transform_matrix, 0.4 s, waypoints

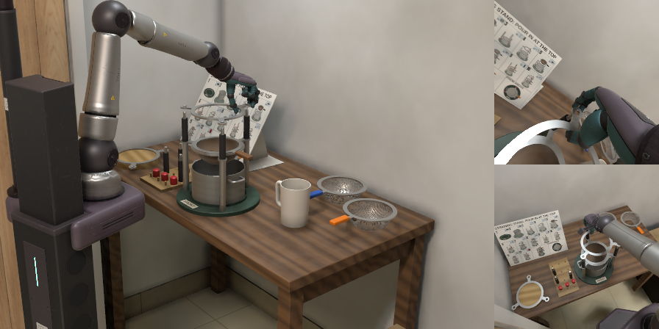R 626 -60 295, 15 -6 -99, 95 -27 17, 43, tips 14 18 124, 24 76 125, 6 76 125, -10 43 56, -22 42 51. Base. Camera -1103 -1334 937, 75 55 -36, 59 -81 1
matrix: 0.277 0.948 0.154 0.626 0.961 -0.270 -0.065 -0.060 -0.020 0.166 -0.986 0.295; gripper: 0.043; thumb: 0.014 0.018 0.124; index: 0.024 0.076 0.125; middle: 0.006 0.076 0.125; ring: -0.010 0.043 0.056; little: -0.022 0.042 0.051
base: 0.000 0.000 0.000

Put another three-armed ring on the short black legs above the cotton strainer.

matrix: 0.264 0.951 0.160 0.626 0.964 -0.257 -0.068 -0.059 -0.024 0.172 -0.985 0.288; gripper: 0.028; thumb: 0.016 0.043 0.118; index: 0.022 0.063 0.123; middle: 0.006 0.063 0.121; ring: -0.011 0.042 0.056
